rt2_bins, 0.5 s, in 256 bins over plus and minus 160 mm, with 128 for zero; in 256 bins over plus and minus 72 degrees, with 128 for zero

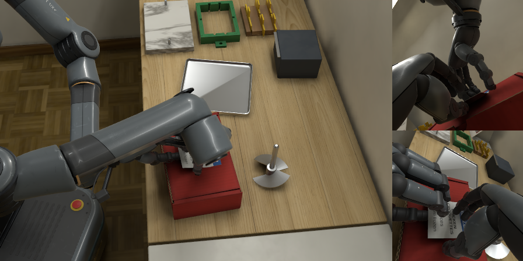R 639 -25 910, -11 -4 -99, 10 99 -5, 51, tips 17 13 124, 27 81 125, 6 80 124, -16 81 122. L 586 -24 919, 75 37 -55, -46 -30 -83, 19, tips 16 -28 123, 25 -63 124, 6 -64 125, -14 -63 121. Base. Camera 760 -611 1774, -14 60 -79, 98 22 -1

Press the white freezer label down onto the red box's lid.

0 128 128 128 128 128 128 111 128 128 128 128 128 128 128 130 129 128 128 127 128 128 128 128 128 128 203 128 126 128 128 128 129 128 128 128 128 128 128 128 128 128
